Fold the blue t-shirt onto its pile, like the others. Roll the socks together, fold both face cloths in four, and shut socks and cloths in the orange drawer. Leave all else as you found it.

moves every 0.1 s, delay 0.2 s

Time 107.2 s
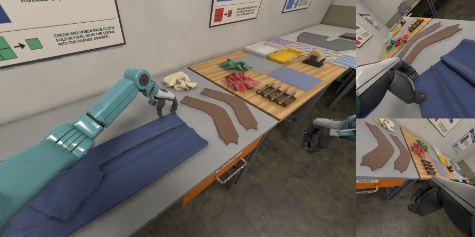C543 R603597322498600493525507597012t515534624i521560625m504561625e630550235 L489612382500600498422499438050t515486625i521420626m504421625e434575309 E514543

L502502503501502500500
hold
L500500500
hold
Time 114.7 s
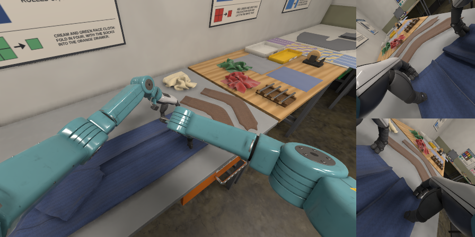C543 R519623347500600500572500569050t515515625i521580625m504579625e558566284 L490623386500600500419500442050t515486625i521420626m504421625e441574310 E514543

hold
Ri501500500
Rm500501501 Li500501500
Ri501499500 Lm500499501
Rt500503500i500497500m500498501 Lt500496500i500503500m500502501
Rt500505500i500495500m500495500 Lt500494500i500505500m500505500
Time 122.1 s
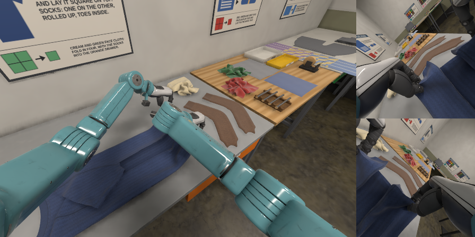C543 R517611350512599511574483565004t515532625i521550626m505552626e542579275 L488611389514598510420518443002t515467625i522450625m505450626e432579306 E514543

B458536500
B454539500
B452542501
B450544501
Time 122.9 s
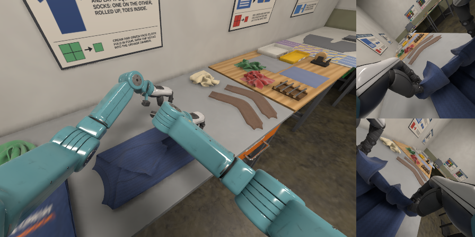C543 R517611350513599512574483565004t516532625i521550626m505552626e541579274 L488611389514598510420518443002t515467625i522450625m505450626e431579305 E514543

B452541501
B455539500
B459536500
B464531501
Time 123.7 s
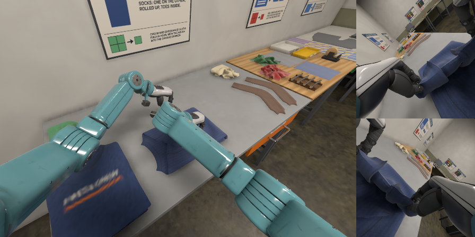C543 R517611350513599512574483565004t516532625i521550626m505552626e543579276 L488611389514598510420518443002t515467625i522450625m505450626e433579307 E514543

B494505500
hold
hold
hold
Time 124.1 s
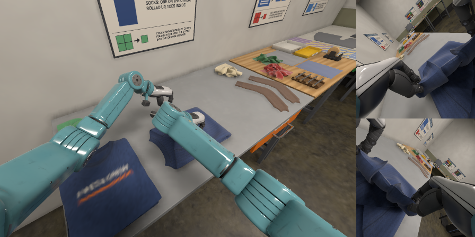C543 R517611350513599512574483565004t516532625i521550626m505552626e544579277 L488611389514598510420518443002t515467625i522450625m505450626e434579308 E514543

hold
hold
hold
R504495502502499498500e507497503 L504495502502499498500
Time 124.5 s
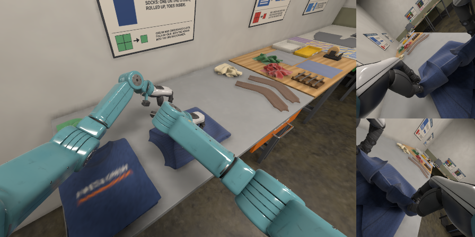C543 R517611350513599512574483565004t516532625i521550626m505552626e544579277 L488611389514598510420518443002t515467625i522450625m505450626e434579307 E514543

R509489505504498496500e514494507 L509489505503498496500
R514483508505497495500e521490510 L515484507505497494500
R518480509506496494500e525486511 L519480510506496492500
R519478510507495493500e527483511 L520479511507496491500
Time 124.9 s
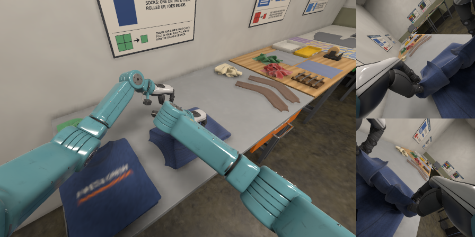C543 R520607352517597517571476566004t516533625i521550626m505552626e549577279 L492607391519597515423524441002t515467625i522450625m505450626e435579308 E514543

R520479511507495493500t505542479e527480511 L520478511508496491500
R520480512507496493500e526479511 L520480511508495491500
R520480512507496493500e524477509 L520481512507495491500
R520481512507496493500e523476508 L521482513507496491500t506457478
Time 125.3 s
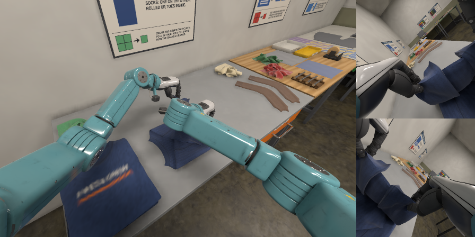C543 R529598357525593528564462567003t516533625i521551626m505552627e560569284 L501598396530592527430540440002t515467625i522450626m505450626e440580308 E514543

R521481513506496494500e521479505 L520481514508496492500
R521483514506497495500e518486502 L520483514507496493500
R521483515506497495500 L522482514507496493500
R521483515506497495500 L522484514507496493500
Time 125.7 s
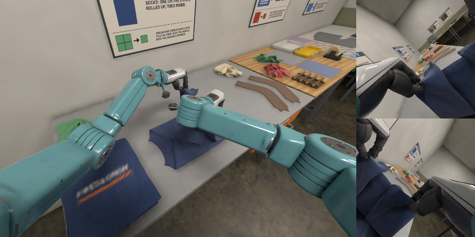C543 R538590363532587538556450566003t516534625i521551626m505552627e569561286 L510590403538584537439554441002t515466625i522450626m505450626e446578309 E514543

R522483515506497495500 L522483514507496493500
R523483515506498495500i496470484 L522484515507496494500
R522485514506498495500 L522485515507496494500
R518489512505498496500m500482490 L518489512506497495500
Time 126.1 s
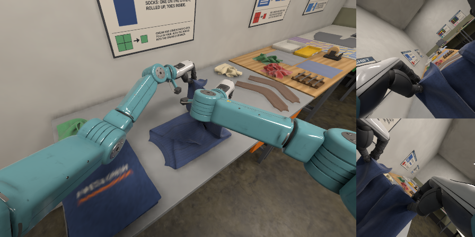C543 R547583370536581547550441564003t516534625i521552626m505553627e575558286 L519583409544576547448565444001t514466625i522450626m505449627e455573310 E514543

R513492509503498498500 L512492508504498496500
R506495504502499499500 L505496504
Rt504541479
L500500500m501517490
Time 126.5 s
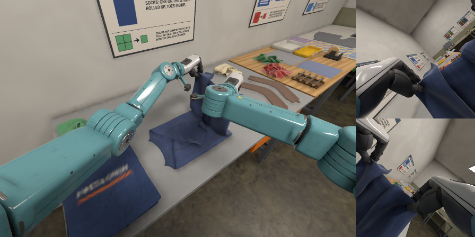C543 R553579374538577551546436562003t516534625i522552626m504552627e579556285 L525579413546571553454571446001t514466625i522450626m505449627e460567312 E514543

R500501500
hold
hold
hold
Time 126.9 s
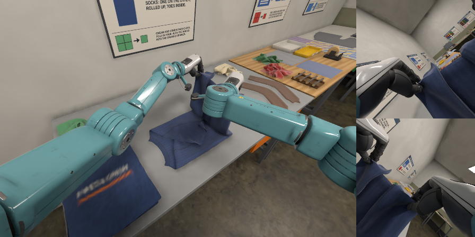C543 R553579374538577552546436561003t516534625i522552626m504552627e579556285 L525579413546571553454571446001t514466625i522450626m503449627e460567312 E514543

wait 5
R500492500501500499500 L500493500501500499500
R500485500502500499500 L500486500502500499500
R500482500502500499500e502489502 L500482500502500498500
R500484499502500498500 L500484499502500498500
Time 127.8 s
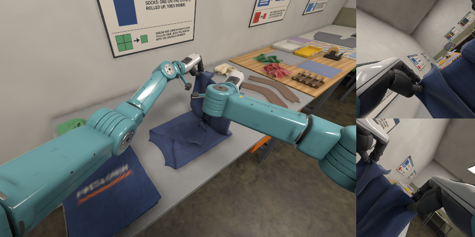C543 R553576374539576553545435561003t516534625i522552626m504552627e579555285 L525576413547570554454572447001t514466625i522449626m503449627e460567312 E514543

R500490500 L500489500
R500496500
L500499500
hold
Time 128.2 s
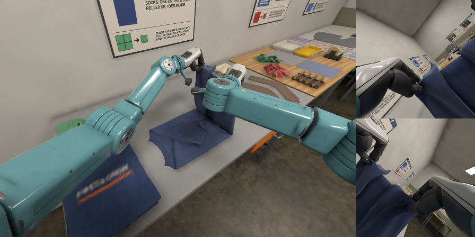C543 R553571374540574554544433559003t516534625i522552626m504552628e580552286 L525571413548568555456573448001t514466625i522449626m503449627e460567312 E514543

hold
hold
hold
hold
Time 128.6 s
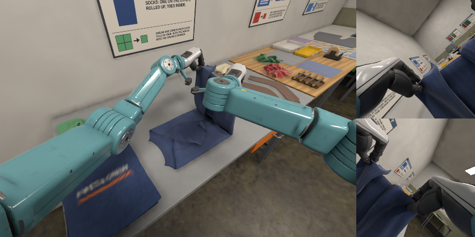C543 R553571374540574554544433559003t516534625i522552626m504552628e580552286 L525571413548568555456573448001t514466625i522449626m503449627e460567312 E514543

hold
hold
R500500501 B501499500
B507494500
R501500500 B517485500
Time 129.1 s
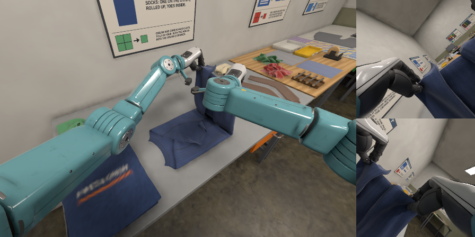C543 R553571374540574554544433559003t516534625i522552626m504552628e580552286 L525571413548568555456573448001t514466625i522449626m503449627e460567312 E514543

B527476500
B530473500
B525478500
B513489500
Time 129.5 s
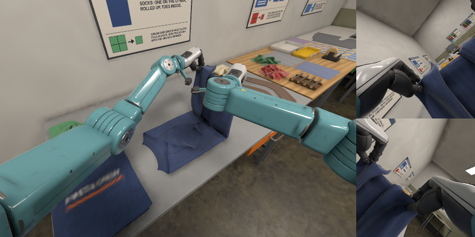C543 R553571374540574554544433560003t516534625i522552626m504552628e579552285 L525572413548568555455573448001t514466625i522449626m503449627e459567311 E514543

hold
hold
hold
hold
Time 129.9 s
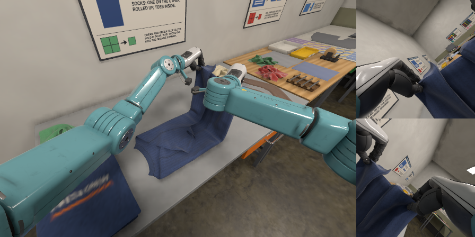C543 R553571374540574554544433559003t516534625i522552626m504552628e580552286 L525571413548568555456573448001t514466625i522449626m503449627e460567312 E514543

hold
hold
hold
hold
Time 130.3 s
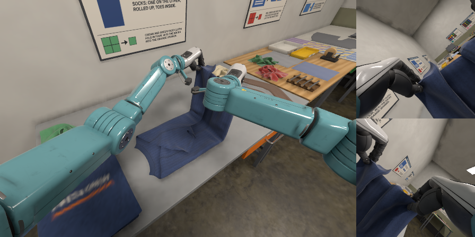C543 R553571374540574554544433559003t516534625i522552626m504552628e580552286 L525571413548568555456573448001t514466625i522449626m503449627e460567312 E514543

hold
hold
hold
hold
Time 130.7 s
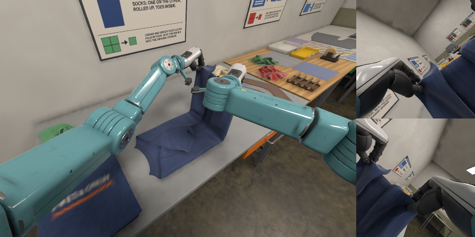C543 R553571374540574554544433559003t516534625i522552626m504552628e580552286 L525571413548568555456573448001t514466625i522449626m503449627e460567312 E514543

hold
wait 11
R497505498 L497505498
R493511496499500501500 L493511496499501501500
R488516493498500502500 L488517493498501502500
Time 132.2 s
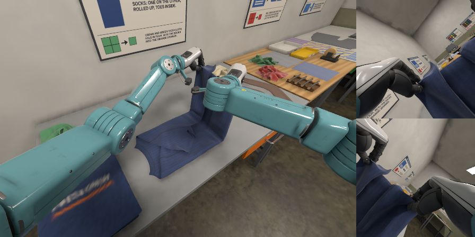C543 R553572373540574554544433559003t516534625i522552626m504552628e580553286 L525572413548568555456573448001t514466625i522449626m503449627e459568312 E514543

R484517490497500502500 L486517491498502502500
R482516487 L483517488498502502500
R480514486498500501500 L480513486498502502500
R479512485 L478511486498502502500e473517493
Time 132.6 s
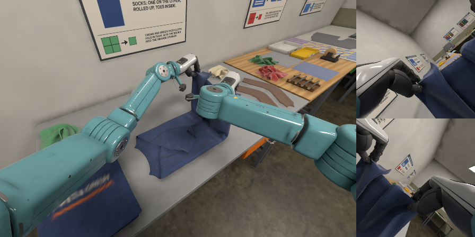C543 R547579369538577551546436562003t516534625i522552626m504552628e577557286 L519579409547571552452570447001t514466625i522449626m503449627e454575309 E514543

R478510485499500501500 L478511485498503501500e470514494
R478511485498500501500 L478512485498503501500
R479512485498500501500 L479512485498503502500
R479513485498500501500e487505500 L479512486497502503500
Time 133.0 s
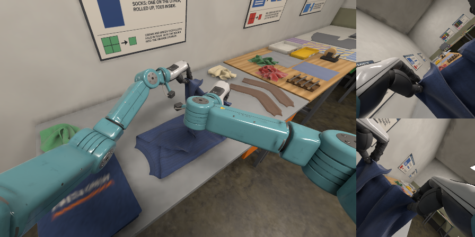C543 R539583364537578550547438563003t516534625i522551626m504552627e573559286 L511583403547573549449568447001t514466625i522449626m503449627e445581307 E514543

R479514486498500502500 L479513486497502503500
R479514486498500502500 L480514486497502503500
R480515486497500502500 L480515486497502503500i496528484
R481515486497500502500 L481515487497502503500
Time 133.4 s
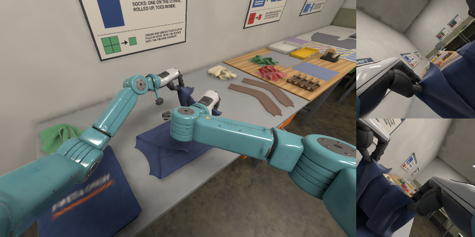C543 R529590357535581548548441565003t516534625i522551626m504552627e566563286 L501590396545578544444563446001t514466625i522450626m503449627e434587302 E514543

R481515487497500502500 L481515487497502503500
R481516487 L482516487497502503500
R482517488497500502500 L482517488497502503500
R483518488497500502500 L482518489497502503500
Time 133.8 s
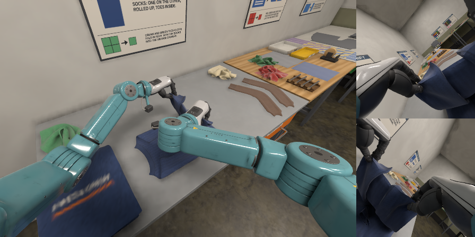C543 R520596351533583544550445567003t516534625i522551626m504552627e560568284 L493596390543581540440558445001t514466625i521449626m503450627e426590298 E514543

R484518489497499502500e489507497 L483519489497502503500
R484520489497498502500 L484520489497502503500
R484521489496498503500 L485520489497502503500
R484521489497499503500 L484521490497502503500
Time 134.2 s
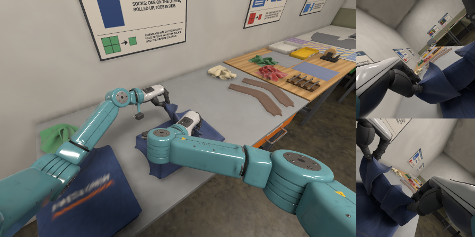C543 R513604346530586541550449570003t516534625i522551626m504552627e555571283 L485605385540585535436553445001t514466625i521450626m503450627e420592294 E514543

R485521489497499503500 L485521490497502503500
R486522490497499502500t504542478 L485522490497501503500
R486522490496499502500 L486522490498501503500
R486522490496498503500 L486523490498502503500t506457478
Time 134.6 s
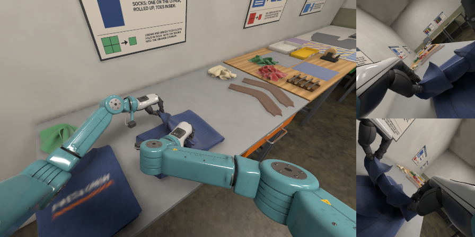C543 R508613342526589538551454573003t517533625i522551626m504552627e551575281 L479612381538587531433549444001t514466625i521450626m503450627e416593291 E514543

R486522491496498503500 L486523490497502503500
R487522491496498503500 L487523491497502503500
R488522492495498503500 L488523492498502503500
R490518493496498503500 L490518494498501502500
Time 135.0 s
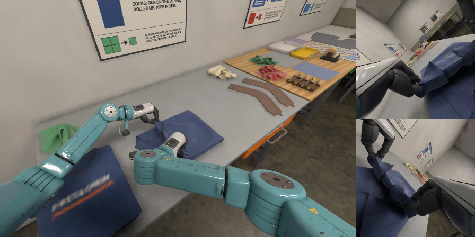C543 R501622338522592533551460576003t517533625i522551626m504551627e547580277 L473622377535590527430544444001t515466625i521450626m503450627e413594287 E514543

R493513495e495508493 L493512495499501502500
R497506498499500501500e497506495 L496506498
R499502499
R500500500
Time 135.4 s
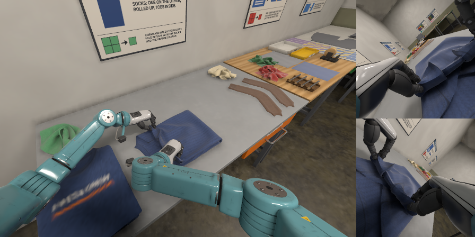C543 R498629335519594529551465579003t517533625i522551626m504551627e544583274 L470629374532591525427541445001t515466625i521450626m503450627e411595285 E514543

L500500500
hold
Rt504542479 Lt506458479i496527485
R500501500499499500500t502531487i497481491m501491494 L500501500499500500500t504468486i498517491m501508494
R500502500498499501500t499509496i499501498m500508498 L500502500498500501500t501491496i499497498m501492498
R500503500498499502500t498493500i499516500m500517500 L501503500498500503500t500508499i500483500m501485499
R500504500497499502500t498490500i499515499m500515499 L500504500498500504500t501511500i500480500m501485499
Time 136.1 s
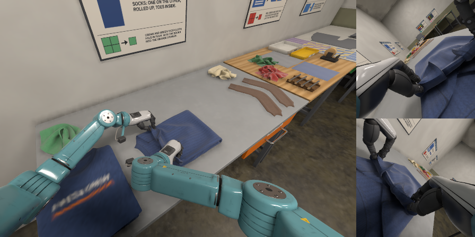C543 R498630335519594528551466579003t517533625i522551626m504551627e543584274 L469629374532591525427540445002t515466625i521450626m503450626e411595284 E514543

R500505500497498502500t499488500i499517498m500513499 L500504500497500504500t501514501i500483500m501486500
R499505500497498502500t500494500i500508499m500505499 L499504500497500504500t500506500i500494500m500493500
R499504500496498502500t500499500i500502500m500501500 L499504499497500504500t500501500i500501500m500498500
R499503499496498502500 L499504499497500504500
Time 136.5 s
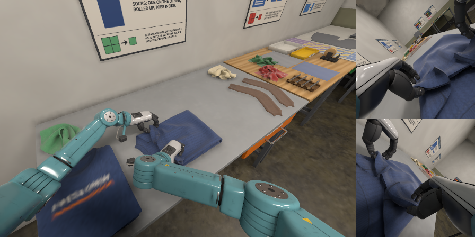C543 R497631335515596525550471582031t515524624i521570625m504570625e545584274 L469631374527594521425534443032t515476624i521428625m504431625e412594286 E514543

R498503499496498503500t500503500i500502501m499500500 L498503499496500505500
R497503498495497503500t500507499i500499500m500499500 L497503498495500507500
R495503497494496503500t501510498i500497499m500498499 L497503497495500507500
R494502496494496504500t501507499i500497500 L496502497495500506500
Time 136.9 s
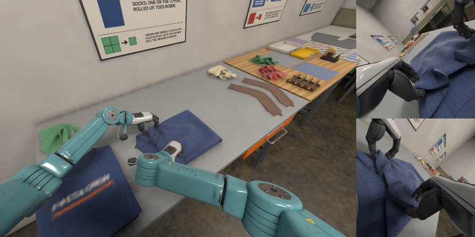C543 R496633334511598519548478585030t515525624i521571625m504570625e546585274 L468633374521597516423526442031t515476624i521431625m504430625e412592289 E514543

R494502496494496503500t500502500i500499500m500499500 L494502496495500506500
R492502495494496503500t500499500i500501500 L492501495495500506500
R489501493494495503500i500501500 L489501493495500506500
R487501491494494503500t500498500 L487501491496500506500
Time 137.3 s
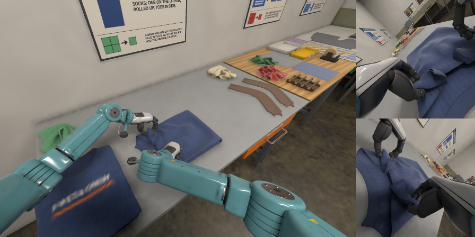C543 R494634332506599511544488589021t516532623i521569625m504568625e547585274 L466634372511599508421514440030t515476624i521431625m504430625e411590290 E514543

R485501490495494502500t500498501 L486501490496500506500
R484501490495494502500t499493501m500501500e496494504 L485501489496500506500
R484500490495494502500e497490507 L484500488496500504500
R483499489495494502500e495493504 L482500488497500504500
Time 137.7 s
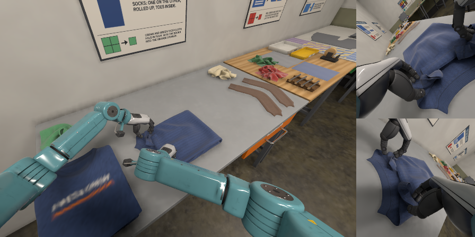C543 R489634328502600504537496593023t516531623i521570625m504568625e546585273 L461634368503600503421505440030t515476624i521431625m504430625e408589290 E514543

R481499488496493501500t500498500e492497500 L482500488497500503500
R482500489497493501500 L482500487498500503500
R486499492497494501500 L485499489498500502500
R490495495499495501500 L490495492
